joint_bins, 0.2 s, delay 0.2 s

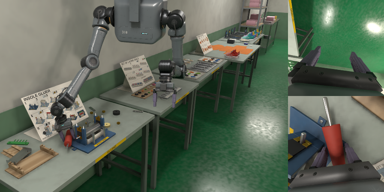R joints 34 -3 39 28 35 -62 93, 471 -305 35, -11 22 -97, 44 -86 -24, 55. L joints -11 6 0 126 1 -95 -1, 417 279 328, 34 8 -94, 2 100 9, 94. Torso joints 714. Base. Camera 1679 535 908, -89 -26 -38, -29 96 2

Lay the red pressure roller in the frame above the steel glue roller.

128 128 128 128 128 128 128 82 128 128 128 128 128 128 128 255 128 128 128 128
